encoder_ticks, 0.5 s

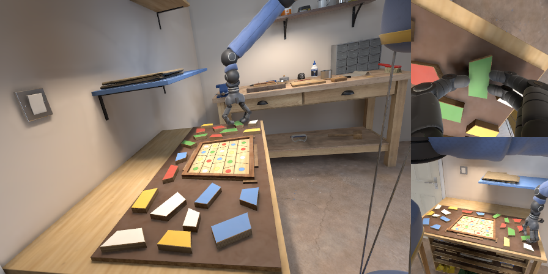R joints 104 89 -141 99 -53 -5 -85, 452 -757 31, 0 0 -100, -100 -7 0, 35, tips 0 -30 160, 15 27 161, -15 27 161. Torso joints 904. Base. Camera 718 419 388, -6 -94 -32, -98 11 -16
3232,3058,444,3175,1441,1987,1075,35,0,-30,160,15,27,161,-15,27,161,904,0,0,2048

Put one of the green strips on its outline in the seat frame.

3232,3058,444,3175,1441,1987,1075,20,0,-26,157,15,25,159,-15,24,159,904,0,0,2048
